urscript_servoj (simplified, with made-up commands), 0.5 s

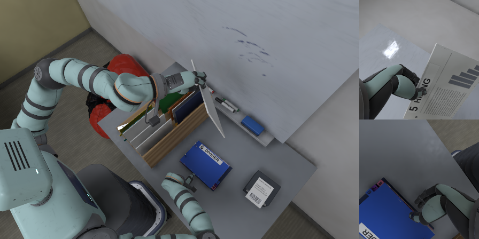R joints 71 60 -97 119 60 -70 -70, 445 -204 802, 84 5 -54, -54 -3 -84, 20, tips 13 23 104, 17 57 105, 4 55 105. L joints 138 29 -84 70 85 -68 77, 564 -138 1374, 61 -10 -79, -70 40 -59, 0, tips 12 -34 104, 17 -45 105, 3 -47 105. Torso joints 252. Base. Camera 308 -381 1872, 26 37 -89, 73 -68 -8
right: servoj([1.2394, 1.0442, -1.6995, 2.0849, 1.0418, -1.2305, -1.2277])
right: rq_move(192)
right: set_thumb([0.013, 0.023, 0.104])
right: set_index([0.017, 0.057, 0.105])
right: set_middle([0.004, 0.055, 0.105])
left: servoj([2.4087, 0.4988, -1.4698, 1.2215, 1.4904, -1.1829, 1.3448])
left: rq_move(255)
left: set_thumb([0.012, -0.034, 0.104])
left: set_index([0.017, -0.045, 0.105])
left: set_middle([0.003, -0.047, 0.105])
set_torso([0.252])
set_base([0.000, 0.000, 0.0000])

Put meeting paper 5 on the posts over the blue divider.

right: servoj([1.1270, 1.1048, -1.6868, 2.2602, 0.7078, -1.3816, -0.9904])
right: rq_move(184)
right: set_thumb([0.013, 0.022, 0.104])
right: set_index([0.017, 0.058, 0.105])
right: set_middle([0.004, 0.056, 0.105])
left: servoj([2.4073, 0.4986, -1.4696, 1.2194, 1.4897, -1.1813, 1.3431])
left: set_thumb([0.013, -0.051, 0.097])
left: set_index([0.017, -0.035, 0.101])
left: set_middle([0.004, -0.041, 0.102])
set_base([0.000, 0.000, -0.0001])
